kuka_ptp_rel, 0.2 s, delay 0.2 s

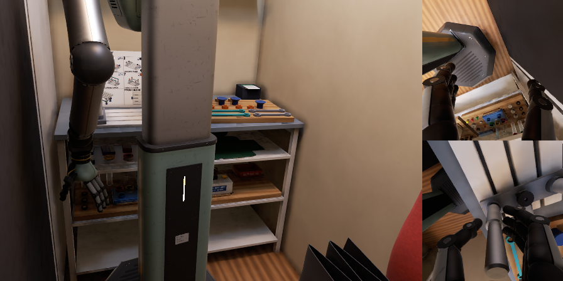R joints 90 29 -128 113 -54 -15 -162, 400 -156 917, 1 -1 -100, 88 -47 1, 38, tips 0 -28 145, 23 27 146, 0 27 147, -23 26 146. L joints -49 1 0 98 0 -49 -131, 75 251 671, 0 2 -100, 66 75 1, 126, tips 0 76 145, 23 -74 147, 0 -74 147, -23 -74 147. Torso joints 900. Base. Camera -1014 407 1301, 81 -47 -35, -48 -87 6

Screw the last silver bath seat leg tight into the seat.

R: GRIP(27.7)
R: SET_thumb({thumb_x 0.0, thumb_y -5.8, thumb_z -1.0})
R: SET_index({index_x 0.0, index_y 7.6, index_z 0.1})
R: SET_middle({middle_x 0.0, middle_y 7.2, middle_z -0.4})
R: SET_ring({ring_x 0.0, ring_y 6.7, ring_z 0.1})
